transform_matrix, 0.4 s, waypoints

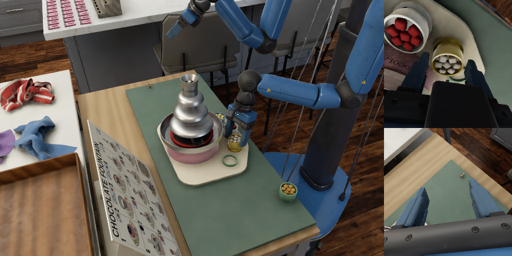R 504 -332 333, 58 -42 -70, -58 -81 0, 68. L 419 72 71, 20 7 -98, -34 94 0, 62. Base. Camera 845 814 835, -25 -72 -64, -93 36 -3
right matrix: 0.573 -0.582 0.577 0.504 -0.407 -0.813 -0.416 -0.332 0.711 0.004 -0.703 0.333; gripper: 0.068
left matrix: -0.920 -0.340 0.196 0.419 -0.332 0.940 0.072 0.072 -0.209 0.001 -0.978 0.071; gripper: 0.062
base: 0.000 0.000 0.000

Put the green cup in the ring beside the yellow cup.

left matrix: -0.866 -0.476 0.153 0.413 -0.469 0.879 0.084 0.108 -0.175 0.001 -0.985 0.118
